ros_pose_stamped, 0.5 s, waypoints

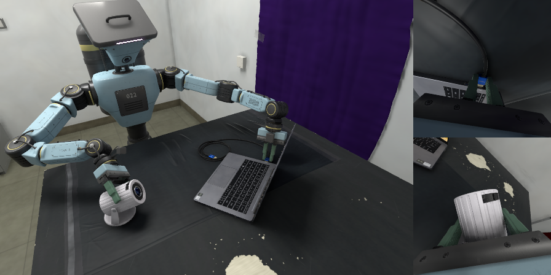R 601 -159 78, 86 18 -49, 49 -56 67, 81. L 610 426 16, 19 -28 -94, 83 56 0, 18. Camera 1222 -149 634, -77 37 -53, 46 89 -6
right_pose: {position: {x: 0.6015, y: -0.1589, z: 0.0781}, orientation: {x: 0.742, y: 0.440, z: 0.479, w: 0.165}}
right_gripper: {position: 0.0814}
left_pose: {position: {x: 0.6098, y: 0.4260, z: 0.0161}, orientation: {x: 0.460, y: 0.871, z: -0.083, w: 0.152}}
left_gripper: {position: 0.0184}

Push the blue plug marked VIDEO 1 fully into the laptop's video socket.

right_pose: {position: {x: 0.6016, y: -0.1588, z: 0.0772}, orientation: {x: 0.741, y: 0.439, z: 0.480, w: 0.165}}
right_gripper: {position: 0.0716}
left_pose: {position: {x: 0.6103, y: 0.4263, z: 0.0178}, orientation: {x: 0.460, y: 0.870, z: -0.083, w: 0.155}}
left_gripper: {position: 0.0000}
